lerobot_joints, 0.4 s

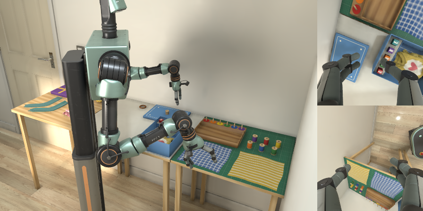R joints -11 12 128 10 -91 -153, 434 -268 1029, 42 0 -91, -85 34 -40, 92, tips 0 -55 146, 12 54 147, -12 54 147. L joints -4 39 112 34 -97 89, 427 402 1016, 14 8 -99, -23 -97 -12, 47, tips 0 33 145, 12 -32 146, -12 -31 146. Torso joints 896. Base. Camera 148 -1288 1819, 8 89 -44, 100 -9 0
{"right_j1.pos": -11.4, "right_j2.pos": 12.3, "right_j3.pos": 127.8, "right_j4.pos": 10.1, "right_j5.pos": -90.5, "right_j6.pos": -152.7, "right_grip.pos": 73, "right_thumb_x.pos": 0.0, "right_thumb_y.pos": -54.8, "right_thumb_z.pos": 145.5, "right_index_x.pos": 11.5, "right_index_y.pos": 53.8, "right_index_z.pos": 146.7, "right_middle_x.pos": -11.5, "right_middle_y.pos": 53.9, "right_middle_z.pos": 146.8, "left_j1.pos": -3.5, "left_j2.pos": 39.1, "left_j3.pos": 112.3, "left_j4.pos": 33.6, "left_j5.pos": -96.9, "left_j6.pos": 89.1, "left_grip.pos": 37, "left_thumb_x.pos": 0.0, "left_thumb_y.pos": 32.6, "left_thumb_z.pos": 145.5, "left_index_x.pos": 11.5, "left_index_y.pos": -31.6, "left_index_z.pos": 146.4, "left_middle_x.pos": -11.5, "left_middle_y.pos": -31.2, "left_middle_z.pos": 146.3, "t1.pos": 895.8, "forward.pos": 0.0, "left.pos": 0.0, "turn_left.pos": 0.0}

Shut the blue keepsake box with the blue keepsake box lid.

{"right_j1.pos": -11.3, "right_j2.pos": 12.3, "right_j3.pos": 127.7, "right_j4.pos": 10.0, "right_j5.pos": -90.6, "right_j6.pos": -152.8, "right_grip.pos": 73, "right_thumb_x.pos": 0.0, "right_thumb_y.pos": -55.1, "right_thumb_z.pos": 145.5, "right_index_x.pos": 11.5, "right_index_y.pos": 54.2, "right_index_z.pos": 146.7, "right_middle_x.pos": -11.5, "right_middle_y.pos": 54.3, "right_middle_z.pos": 146.8, "left_j1.pos": -10.6, "left_j2.pos": 53.0, "left_j3.pos": 102.9, "left_j4.pos": 48.1, "left_j5.pos": -79.8, "left_j6.pos": 100.6, "left_grip.pos": 38, "left_thumb_x.pos": 0.0, "left_thumb_y.pos": 32.7, "left_thumb_z.pos": 145.4, "left_index_x.pos": 11.5, "left_index_y.pos": -31.5, "left_index_z.pos": 146.4, "left_middle_x.pos": -11.5, "left_middle_y.pos": -32.2, "left_middle_z.pos": 146.2, "t1.pos": 895.8, "forward.pos": 0.1, "left.pos": -0.2, "turn_left.pos": 0.0}
